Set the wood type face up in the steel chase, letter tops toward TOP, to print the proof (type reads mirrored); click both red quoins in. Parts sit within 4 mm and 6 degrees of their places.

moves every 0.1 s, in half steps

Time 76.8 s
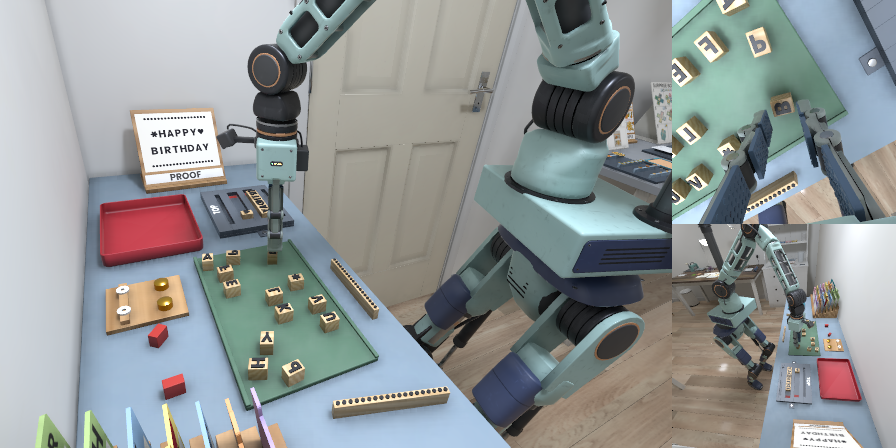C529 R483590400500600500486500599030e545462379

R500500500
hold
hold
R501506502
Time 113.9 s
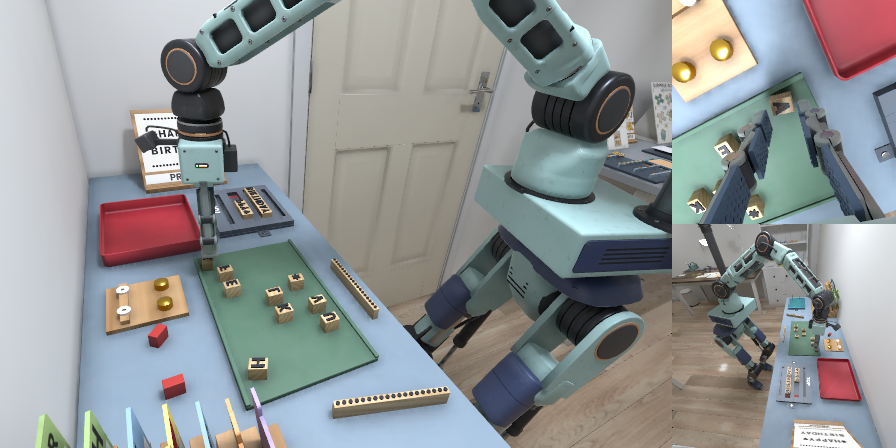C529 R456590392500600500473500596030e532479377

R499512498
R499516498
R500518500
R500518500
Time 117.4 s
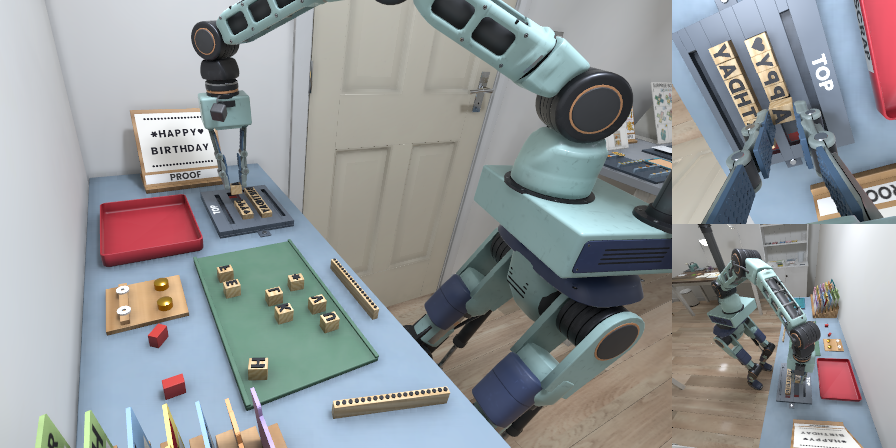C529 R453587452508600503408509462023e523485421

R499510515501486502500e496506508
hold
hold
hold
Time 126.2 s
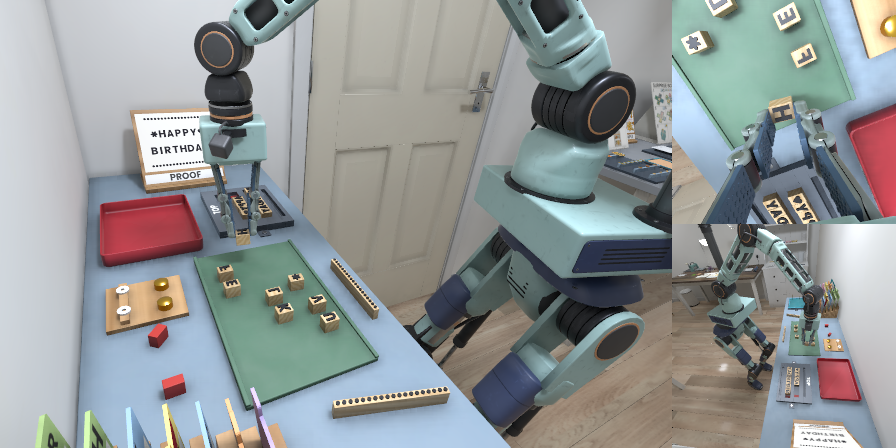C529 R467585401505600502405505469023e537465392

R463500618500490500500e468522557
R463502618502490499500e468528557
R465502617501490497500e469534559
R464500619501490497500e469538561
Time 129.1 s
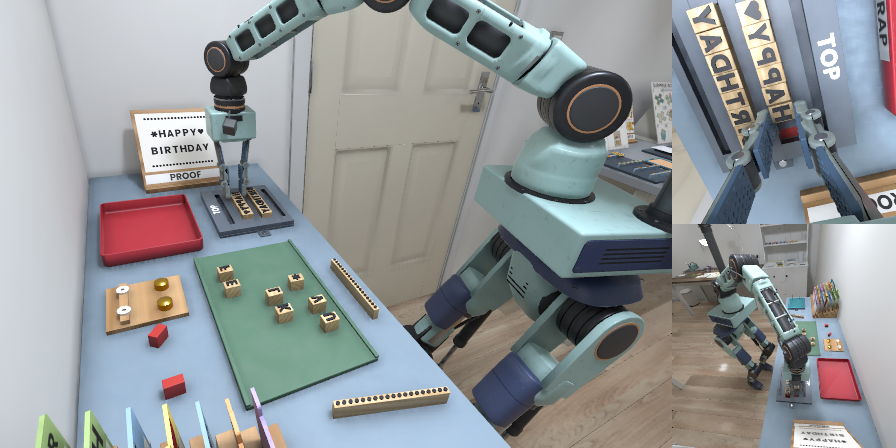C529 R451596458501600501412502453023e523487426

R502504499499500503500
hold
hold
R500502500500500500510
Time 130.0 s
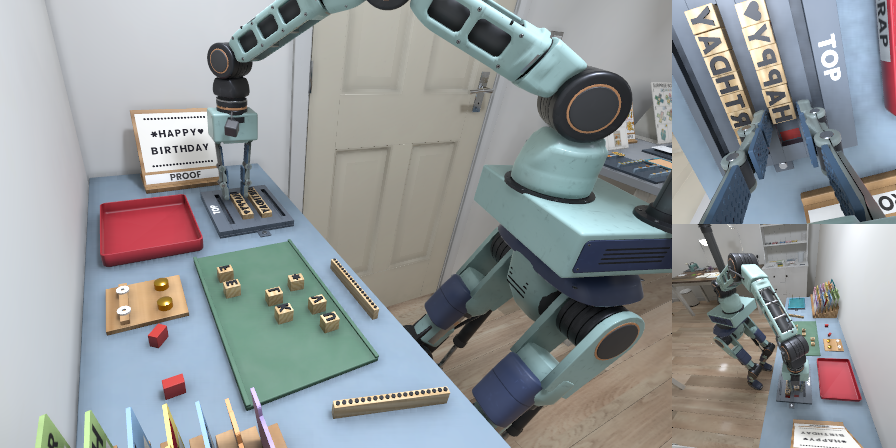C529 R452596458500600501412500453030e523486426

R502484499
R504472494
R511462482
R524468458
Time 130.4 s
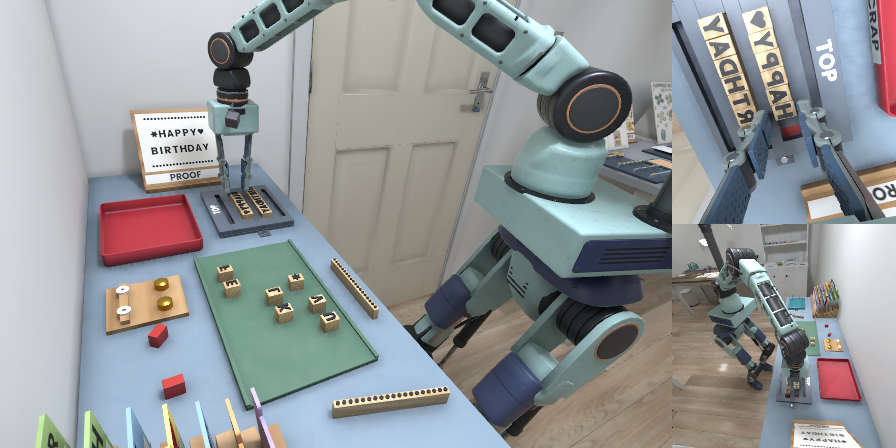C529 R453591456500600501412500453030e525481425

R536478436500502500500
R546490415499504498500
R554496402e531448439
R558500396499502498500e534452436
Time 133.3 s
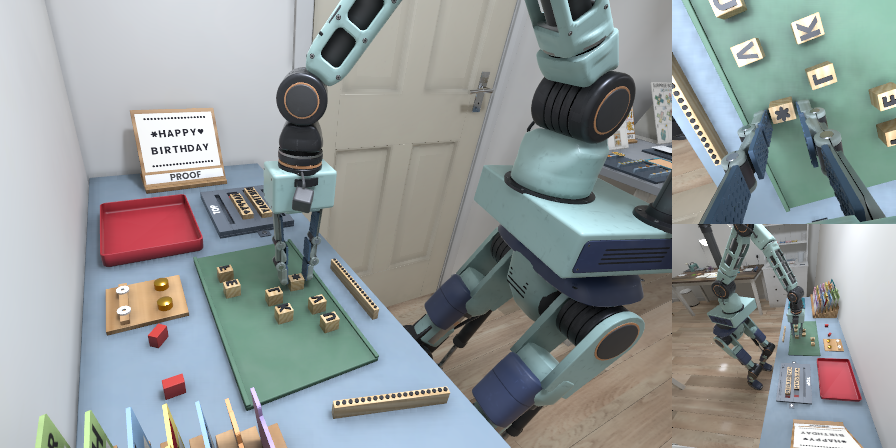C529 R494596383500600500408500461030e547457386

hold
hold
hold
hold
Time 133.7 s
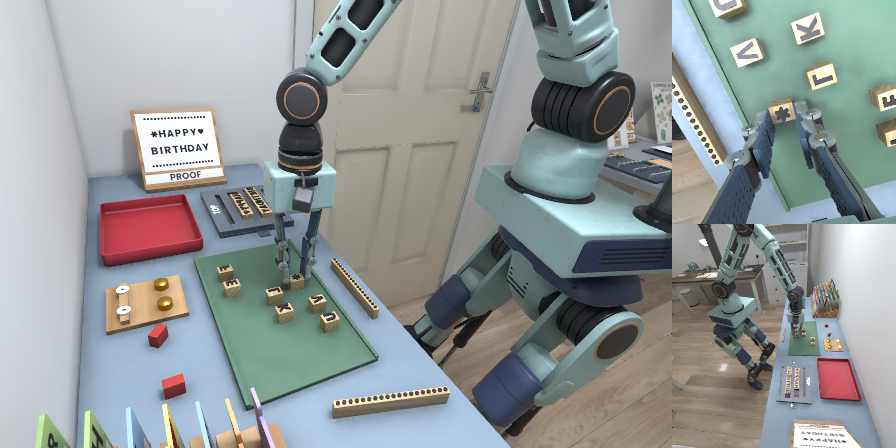C529 R494596383500600500408500461023e547457386

hold
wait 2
R500498500
R500492500
R499476503
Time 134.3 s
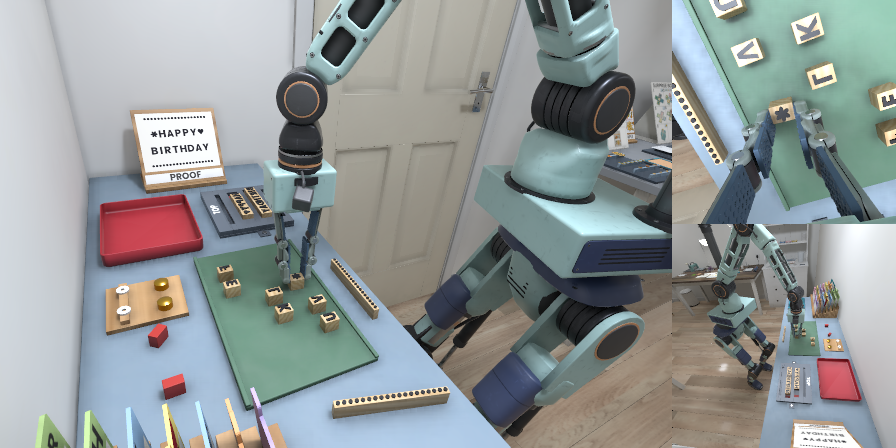C529 R494595383500600500408500461023e548457386

R497458505
R489452518
R477460539499498498500
R461474566501498496500e485504526
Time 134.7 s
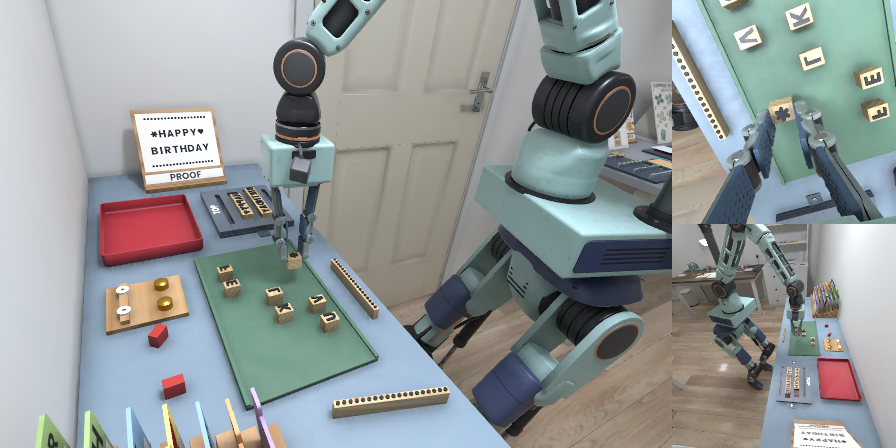C529 R491586387500600500408500460023e551453390

R446490592501498497500e466518532
R438500607501496497500e454528540
R435502614501496497500
R433502615501496497500
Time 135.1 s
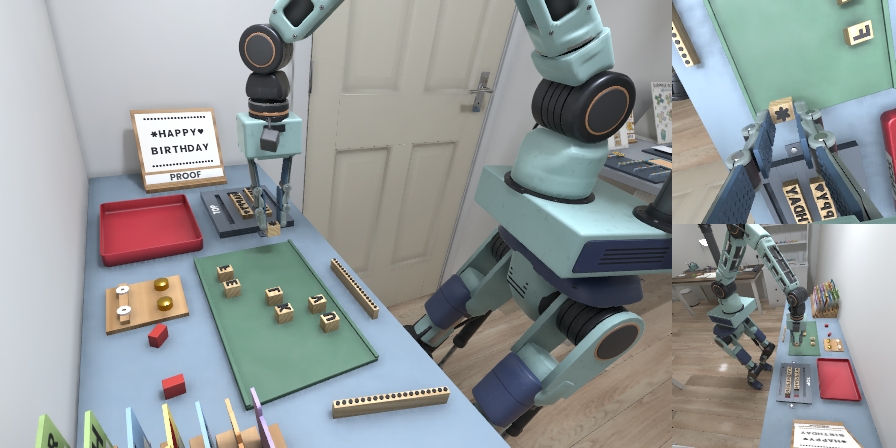C529 R478585410504600501409504458023e542458398

R431502616
R433502615502498499500
R433500617504496499500
R431502617504496499500e452566554
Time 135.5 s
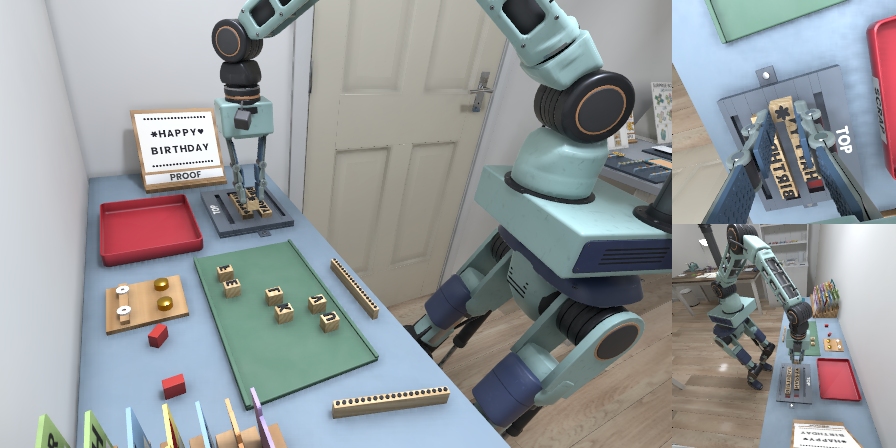C529 R464585436506600502411506456023e531470412

R433502617502496499500e454576557
R440508604502498499500
R449516587502498499500
R462520563
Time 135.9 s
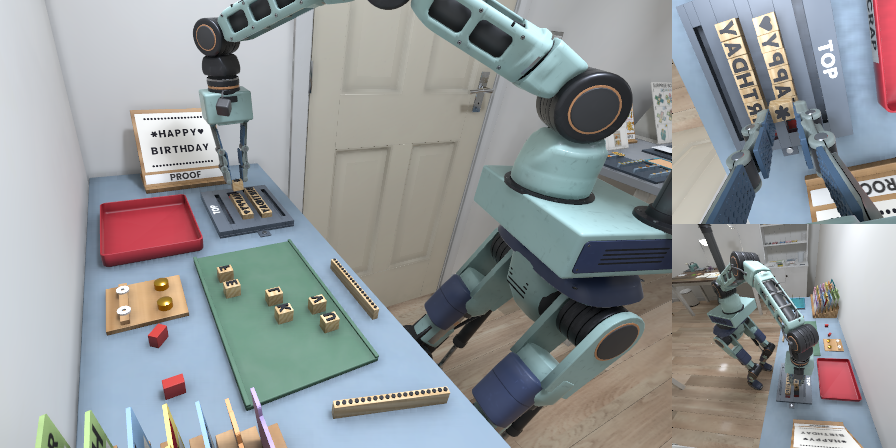C529 R451586459509600503412509454023e522488425

R478516535
R490508514
hold
hold
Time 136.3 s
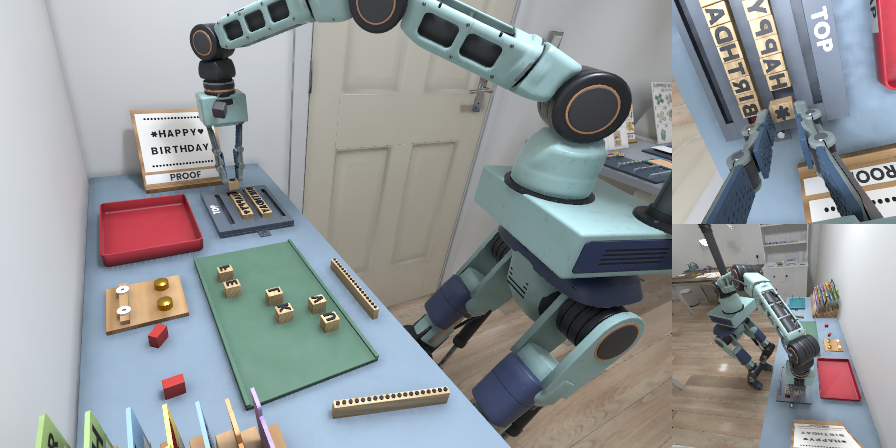C529 R448589464508600503412509453023e520494428

R500500500
hold
R499502498
R502506493503498501500
R502512493
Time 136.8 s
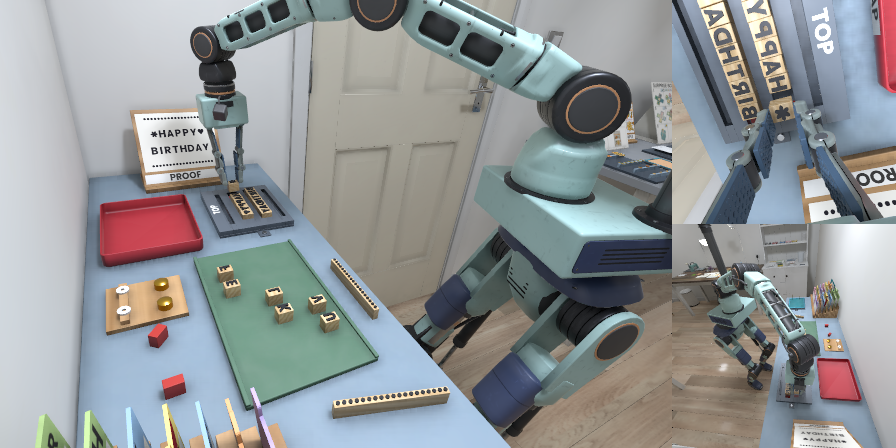C529 R449590463508600504412509453023e520493428

R503516495502500499500
R501518497
R499516498
R499510498
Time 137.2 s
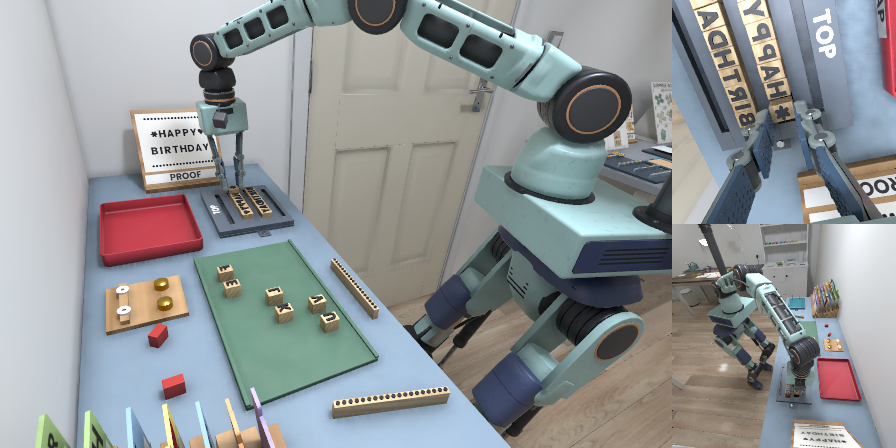C529 R449593462508600505412509453023e520495427

R499506498
R499504496499500503500
R501504497497500505500
R504506499496500508500
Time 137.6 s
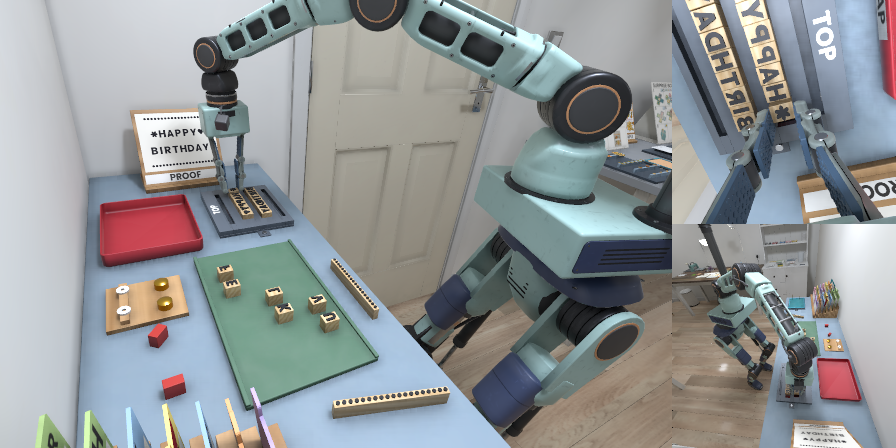C529 R449594462505600504412506453023e520494427

R504508499495500510500
R504508499496500508500
R502506499497500505500
hold
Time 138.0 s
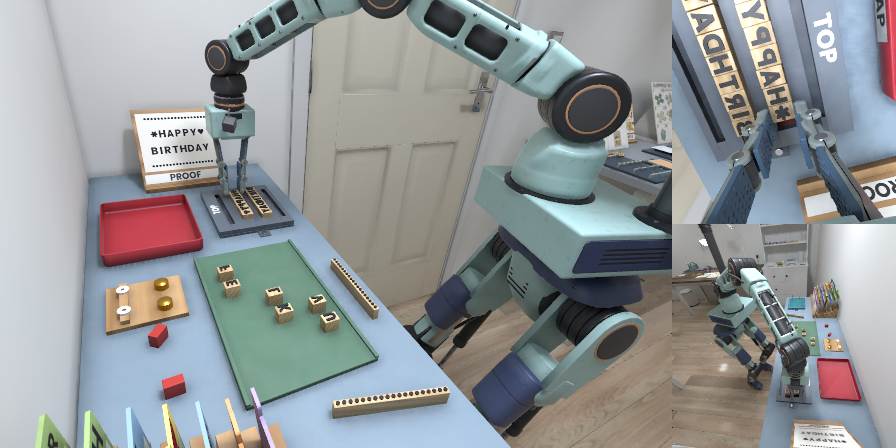C529 R450596462500600501412501453023e522489428

hold
R500504500500500500510
R500504500500500500505
hold
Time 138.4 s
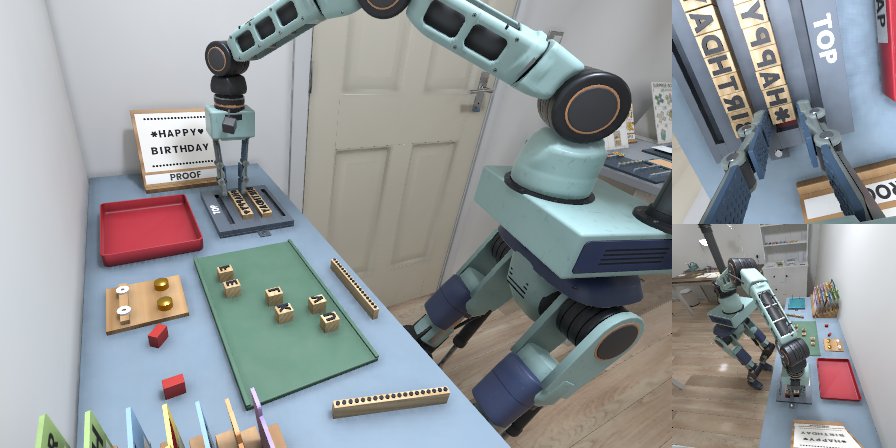C529 R450596462500600501412501453028e522489428

hold
hold
R500494500
R502486499
R506472494
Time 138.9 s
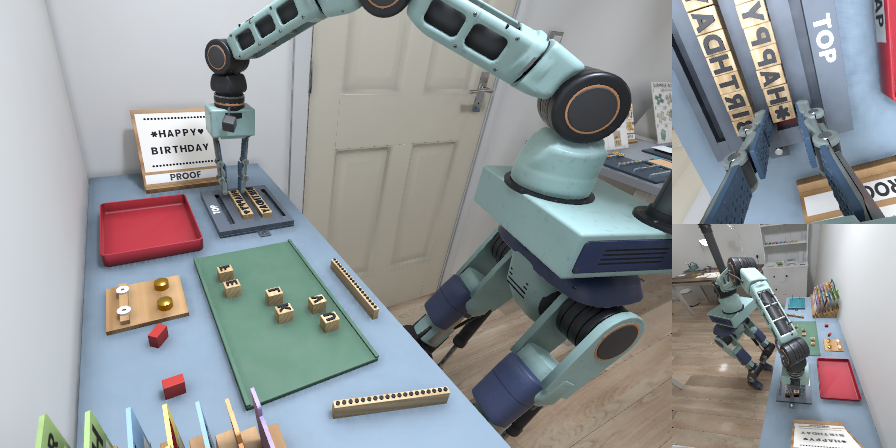C529 R450595462500600501412501453028e522488428

R514462485
R532466464
R551480445
R564490426e534432451
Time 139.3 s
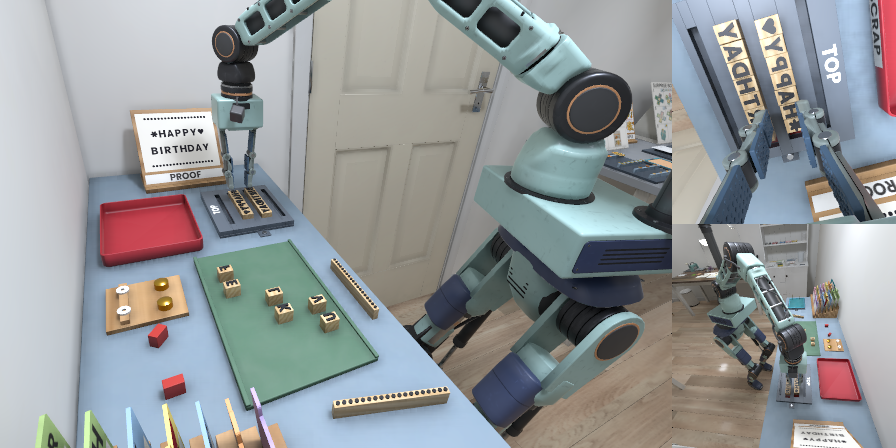C529 R456588455499600501412500453028e528477423

R575496416499500498500e539432445
R581498412e542436450
R581500414e546444453
R582500412e546450455
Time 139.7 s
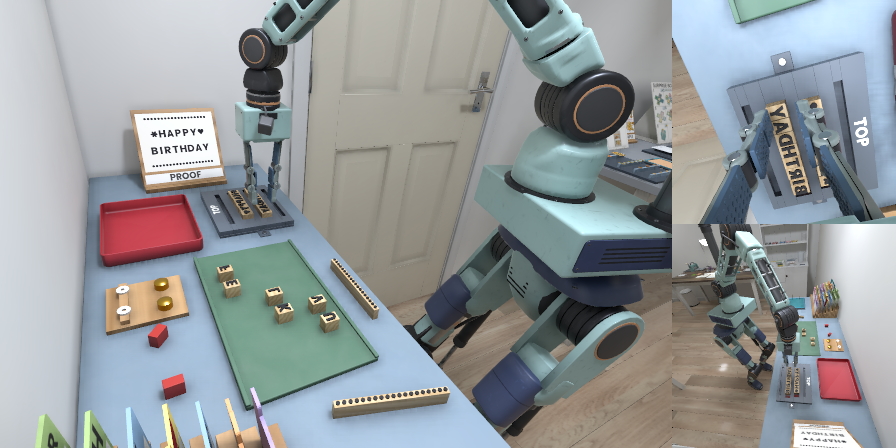C529 R473588436499600501412500453028e537462412

R581498412e548456459
R581498414e548460459
R582500416
R579500415
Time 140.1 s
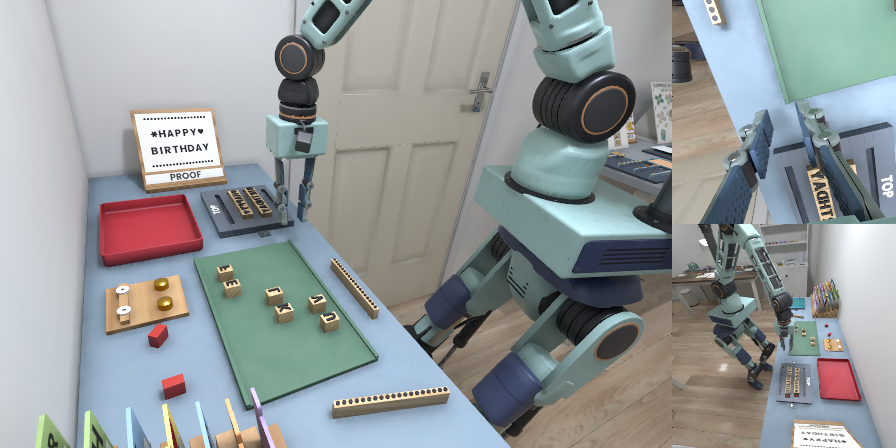C529 R491588416499600501412500453028e549452402

R579500415
R579500415
R579502415
R568508427
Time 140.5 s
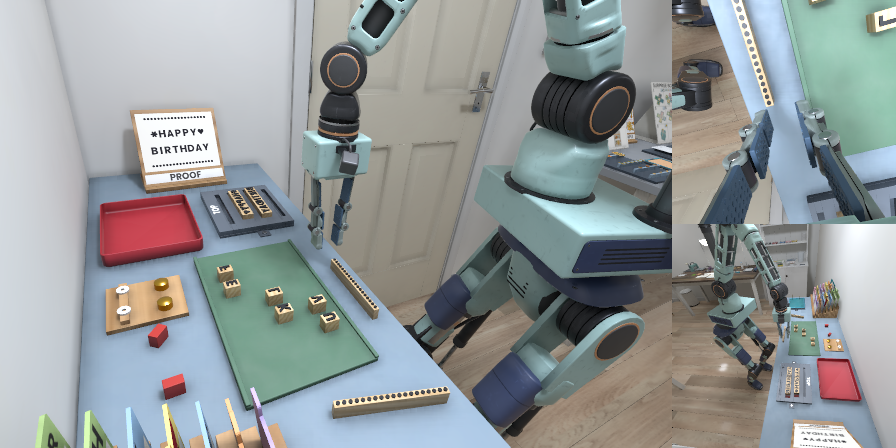C529 R508588397499600501412500453028e559446395

R555514442
R536516463
R517512482
hold
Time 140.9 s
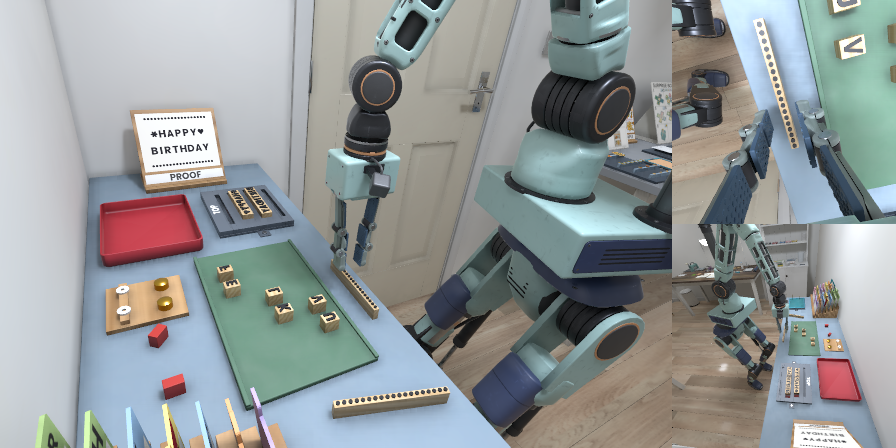C529 R517591388499600501412500453028e562446391

hold
R500500500
hold
hold
hold
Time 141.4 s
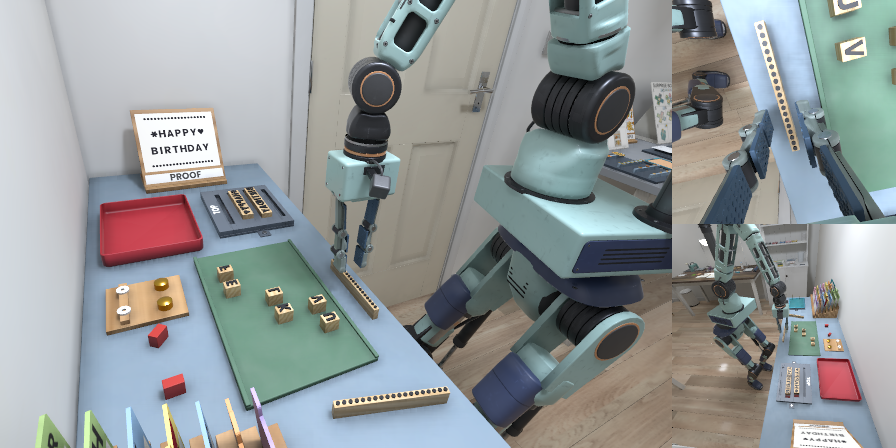C529 R517591388500600500412500453028e562446391

R500500500500500500492
hold
hold
hold
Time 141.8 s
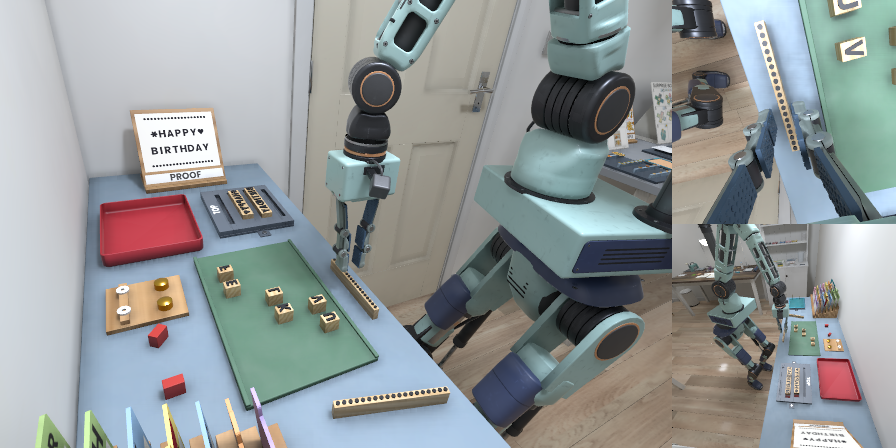C529 R517591388500600500412500453020e562446391

R500504500
R502510499
R502518499
R500524500
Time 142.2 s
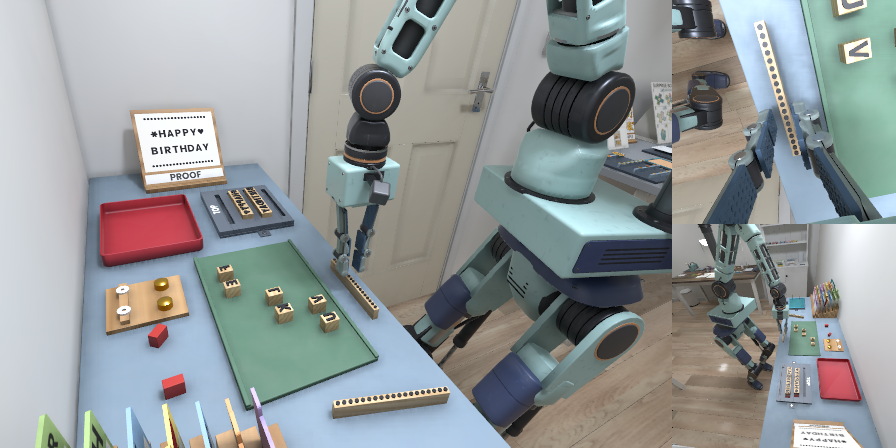C529 R517593388500600500412500453020e560447391

R500524500e480514490
R500520500e482512491
R500514500e489508497
Re496504499
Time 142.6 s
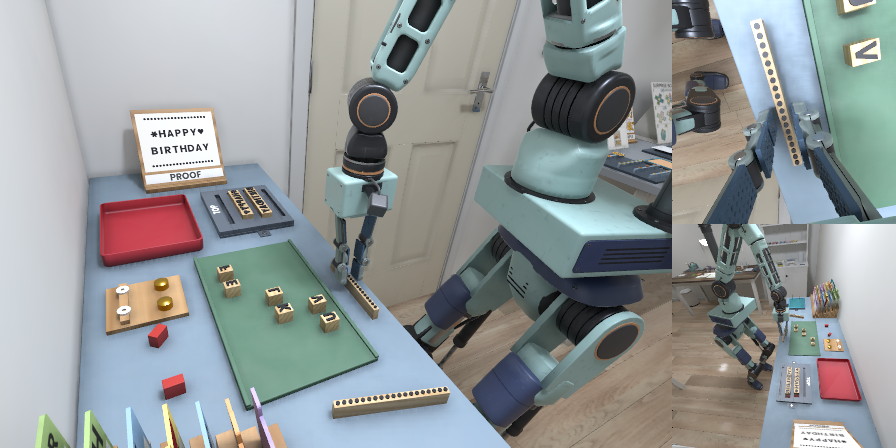C529 R517598387500600500412500453020e556449389

hold
hold
hold
R500500500500500500480
hold
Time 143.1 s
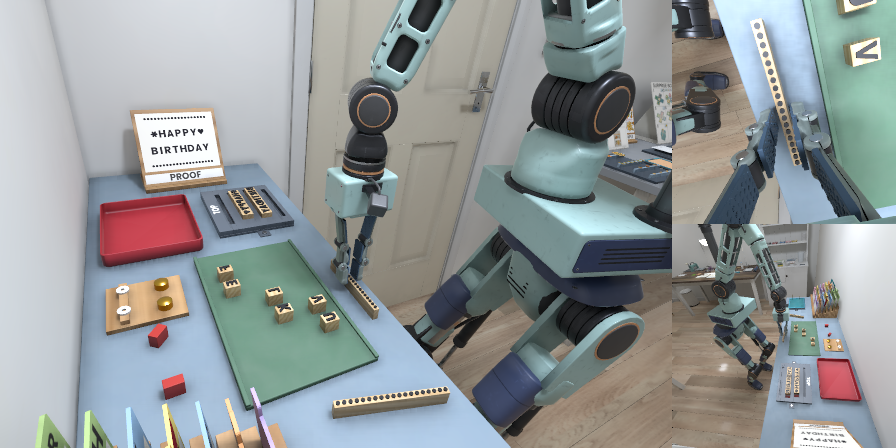C529 R517598388500600500412500453017e556449389

hold
hold
hold
hold
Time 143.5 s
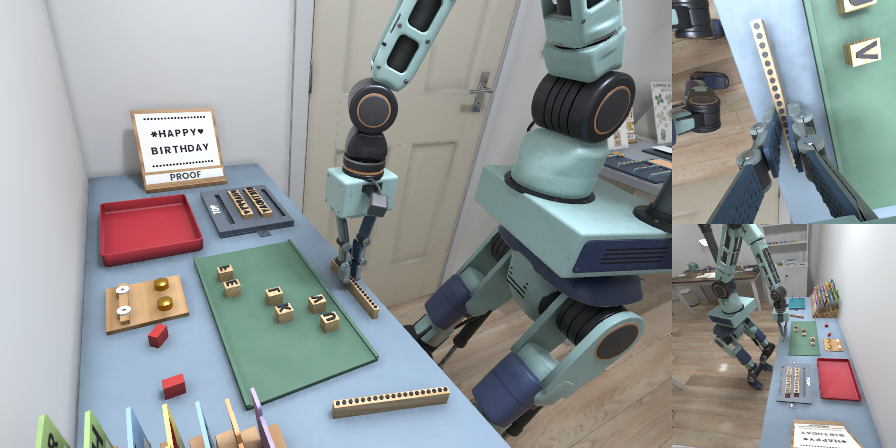C529 R517598387500600500412500453009e556449389

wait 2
R500496500
R500490500
R500476500
R501458502
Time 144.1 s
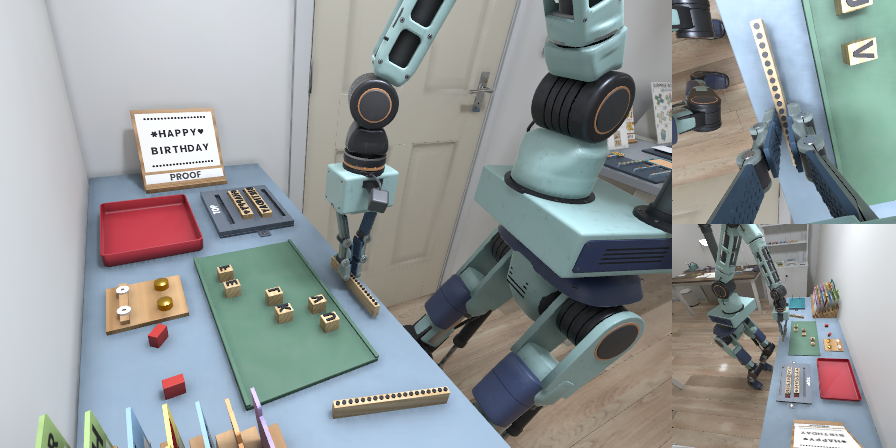C529 R517595388500600500412500453009e558448390

R493448511499500498500
R483450525
R468466549501500496500
R450484573502500493500
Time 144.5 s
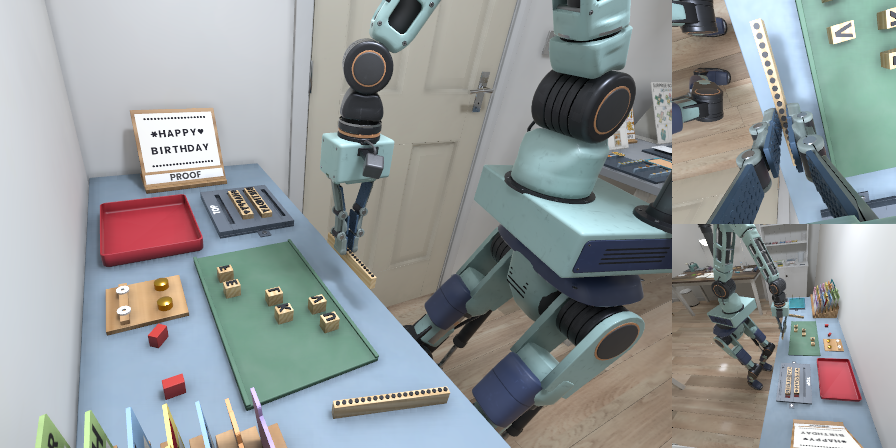C529 R514586391501600500412500453009e564444394

R437496595502500493500e453522524
R430500605503500495500
R429502610503500495500
R428502612504500492500
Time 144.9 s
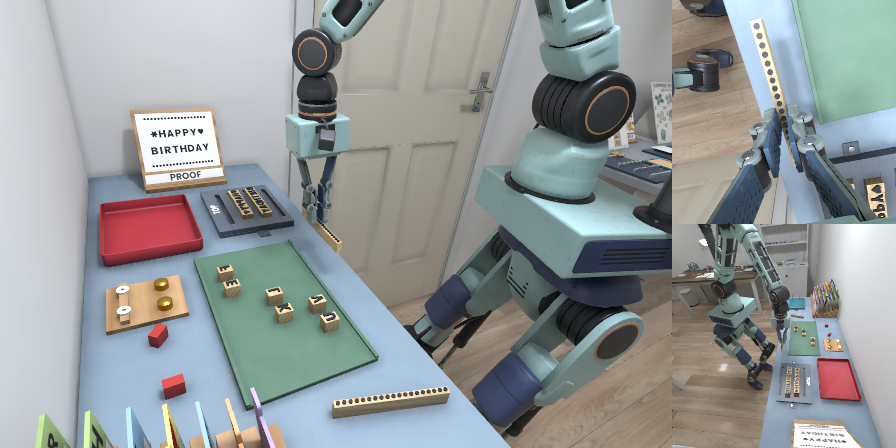C529 R499585416507600501412507453009e552450402

R429502610504500494500
R427502611503500495500e441550538
R427502611503500495500
R428502608503500495500
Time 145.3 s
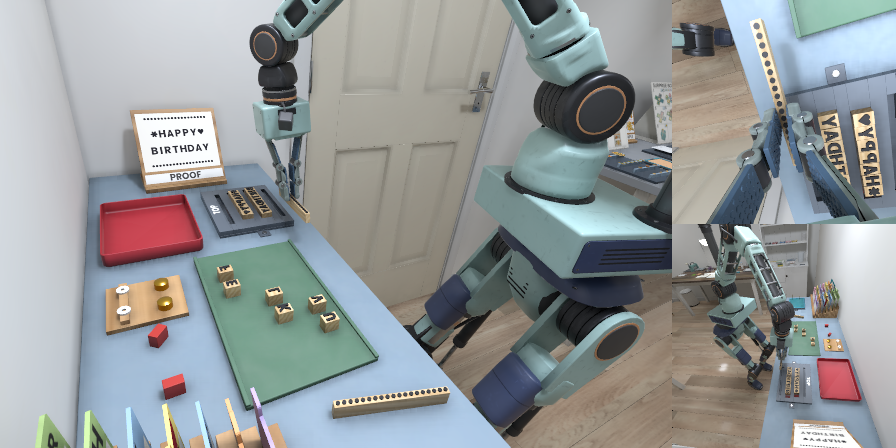C529 R483585441513599503413513453009e538462411

R436506599503500495500
R444514586503500497500
R461518559504500499500
R479514532
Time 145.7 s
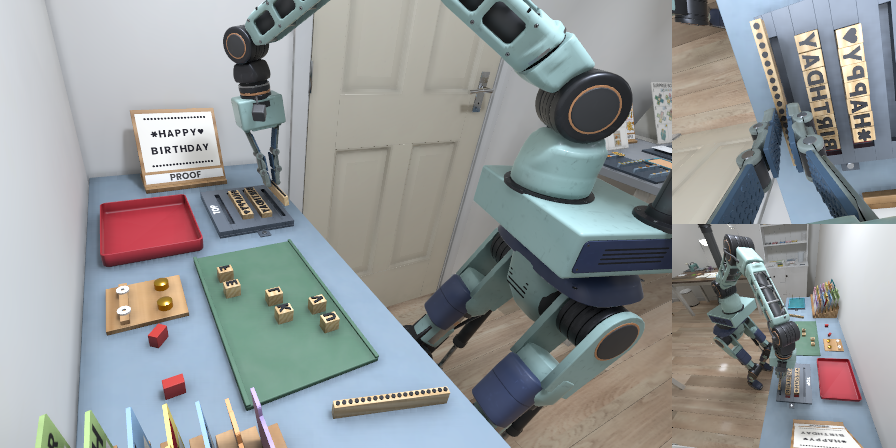C529 R472587459518598504413518454009e528476421

R491508511
R497504503
hold
hold
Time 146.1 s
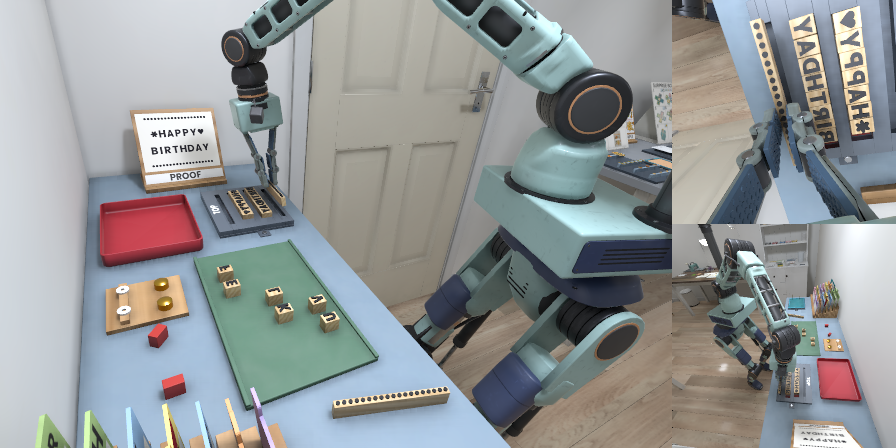C529 R471588461517598505413517454009e527477422

hold
hold
R499504498501500497500
R499510498
R499516498501498497500
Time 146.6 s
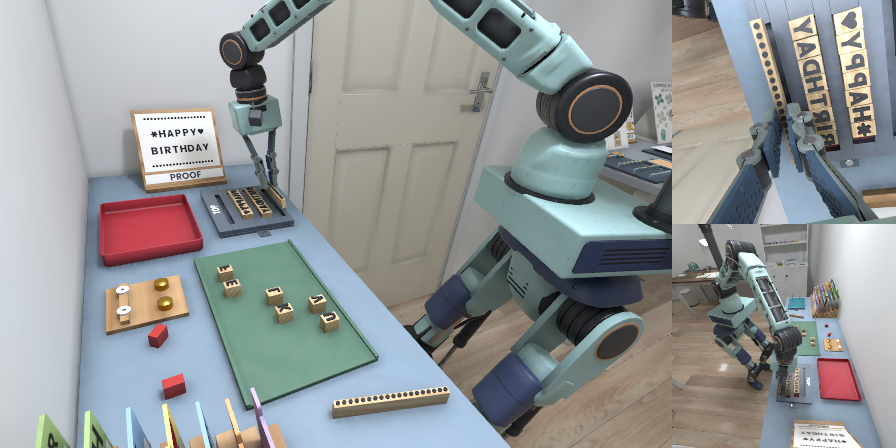C529 R471590461518598506413519454009e526478422

R500518500
R500516500500500500500
R500512500
R498506501
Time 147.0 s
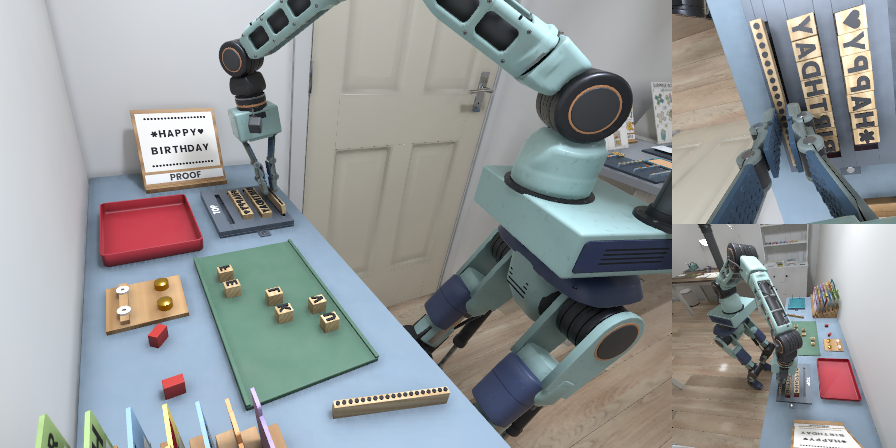C529 R471593461519598506414519453009e525480422

hold
R496500501
R496502501
R501502502496500506500
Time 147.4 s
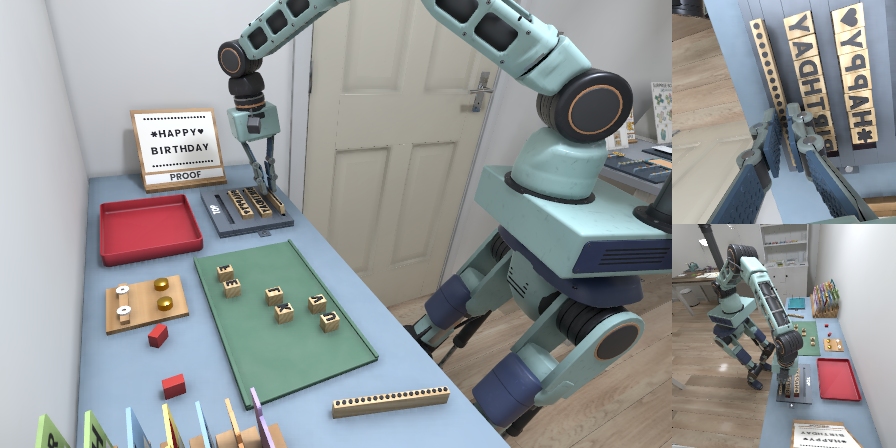C529 R470593461518598506413519453009e525481422

R503504503492500513500
R506504504490500516500e520472515
R504504505492500515500
R503506503496500512500
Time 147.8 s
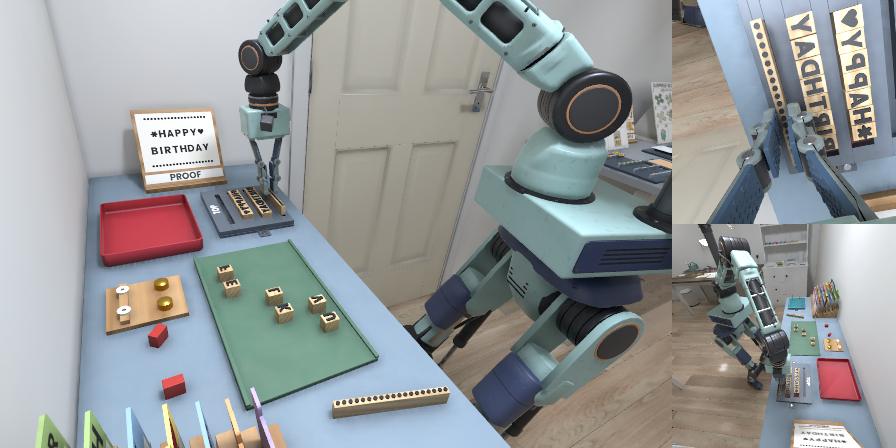C529 R471594462507600500412506453009e529475426

R503504503497500509500
R501504502500500506500
R500504500
R500504500503500501500
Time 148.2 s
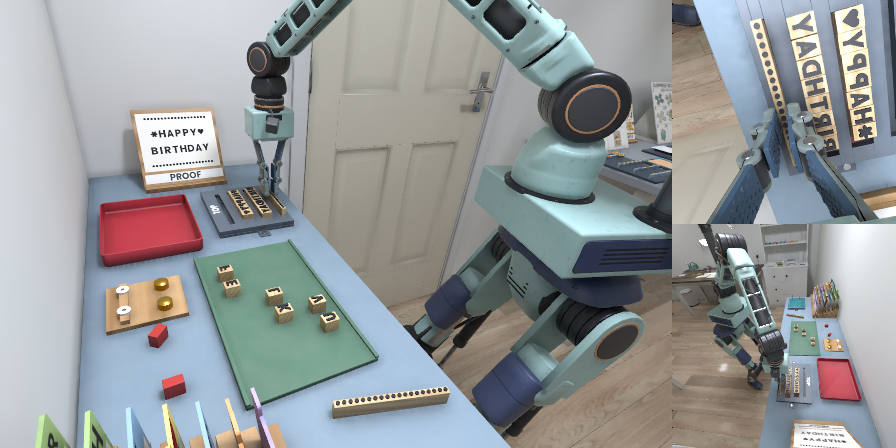C529 R472595462502600499412501453009e531473427

R500506500503500501500
R500506500
hold
hold
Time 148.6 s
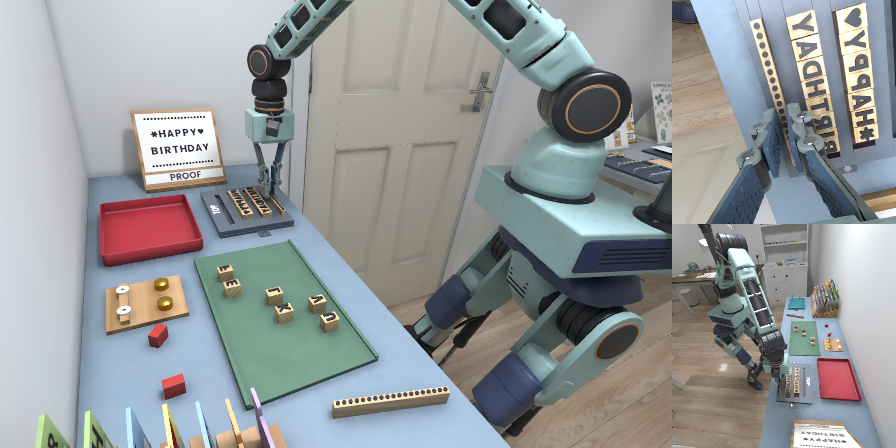C529 R472596461502600500412502453009e531473426

hold
R500502500502500499511
hold
hold
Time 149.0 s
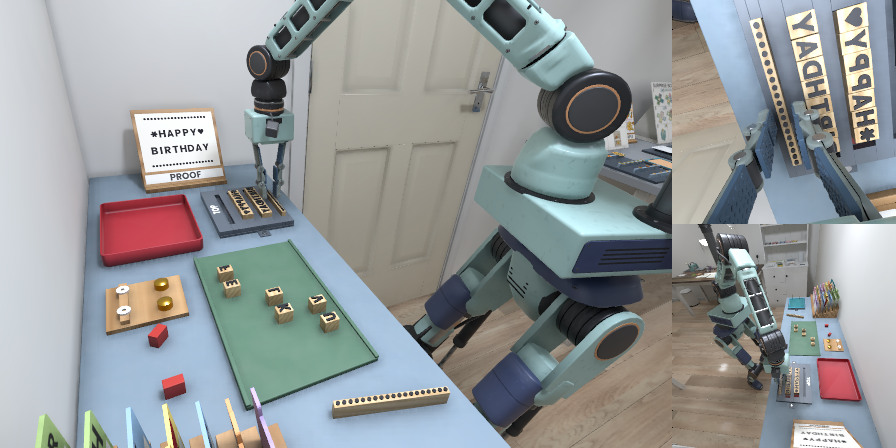C529 R472596462502600501412502453020e531473426

hold
R500498500
R500492500
R502486499
R506472492500504500500
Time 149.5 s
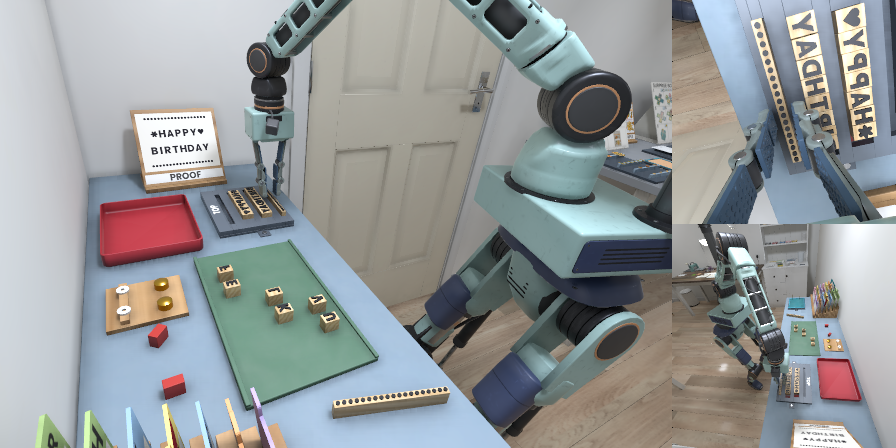C529 R472594462502600501412502453020e531472426

R510462480500508500500
R521468455500518500500
R534482430500528500500
R544492405500538500500e529460434
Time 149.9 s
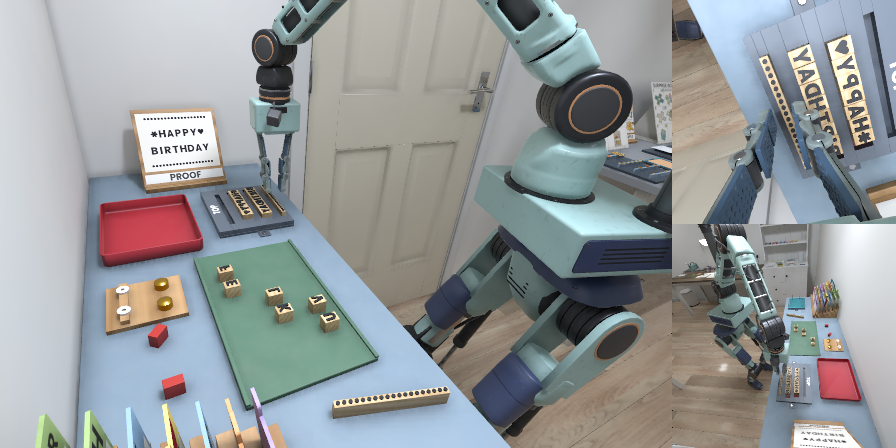C529 R476588452501600501406501465020e536464419

R551496393499544498500e531462427
R551498388499544498500e534466430
R554500389499544498500e536468431
R556500389499546498500
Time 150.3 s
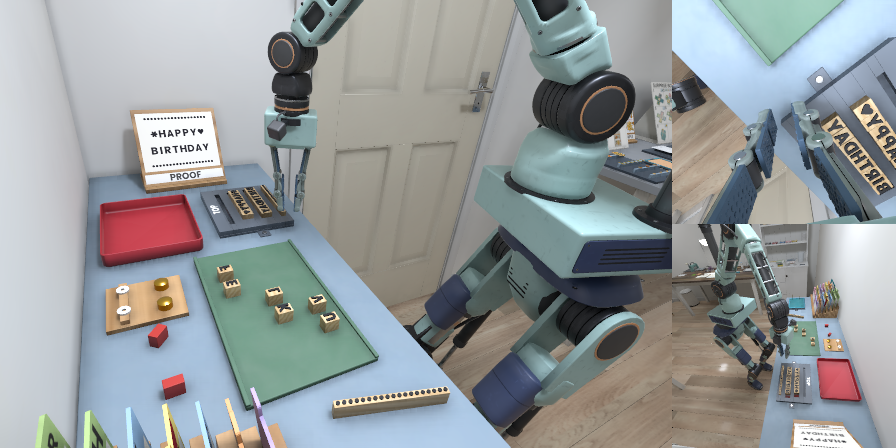C529 R488588428501600500400501498020e544456403

R552500390499546498500
R553500388499544498500
R555498387499544498500
R553498388500546500500
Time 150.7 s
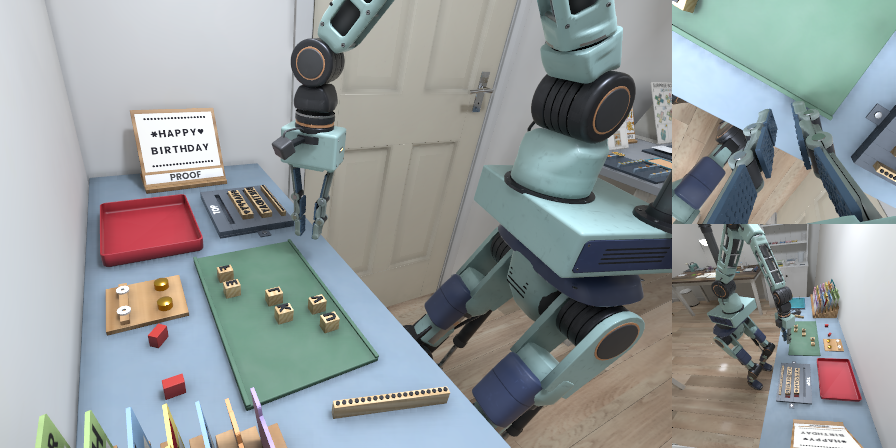C529 R497588406501600500404501528020e554451390

R554500389500546500500e548492436
R555500387499546498500
R552500390499546498500
R553500388499546498500
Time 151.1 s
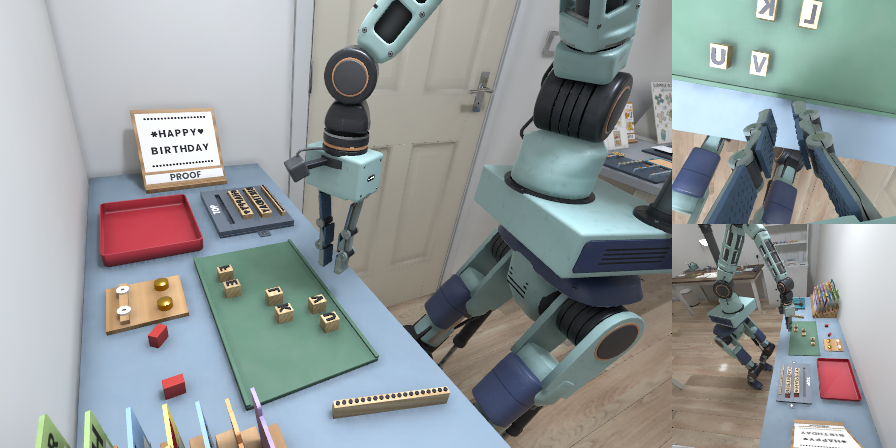C529 R509587381500600500419500559020e565449376

R555500387499546498500
R555500387500546500500
R553500388500546500500e556512441
R552502390499544498500e556516441
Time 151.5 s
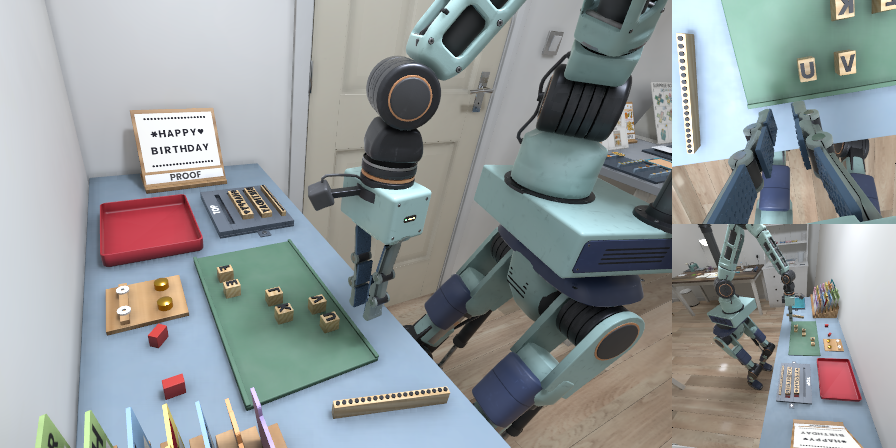C529 R522587353500600500448500586020e577450364

R551506393499544498500
R545518407500538500500
R536526425498530501500
R522524453497520499500
